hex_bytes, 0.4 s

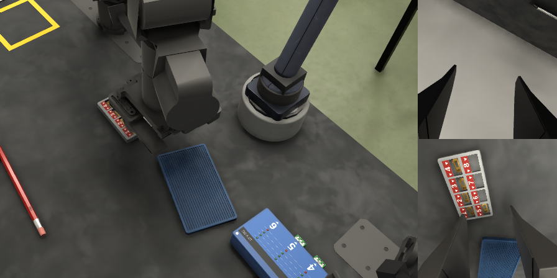R -30 578 440, 1 100 1, 78 -2 63, 55. L 128 460 84, -83 44 -34, 50 35 -79, 75. Camera 1457, 8 82 57, 99 -10 0

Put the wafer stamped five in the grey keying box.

9847CD51885E5AC81D019800801800800800800000
